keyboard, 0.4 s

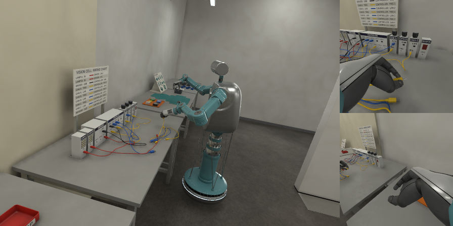R 145 462 2287, 8 75 -66, -99 0 -13, 11, tips 15 28 124, 15 66 125, 6 43 74. L 26 597 1685, -28 74 61, 91 0 42, 0, tips 15 -36 123, 17 -57 124, 6 -45 62. Base. Camera 694, 5 31 95, 99 -14 0

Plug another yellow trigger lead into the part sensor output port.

L> a19 r18 w2 q15 thumb 2 -7 -4 index 3 7 -5
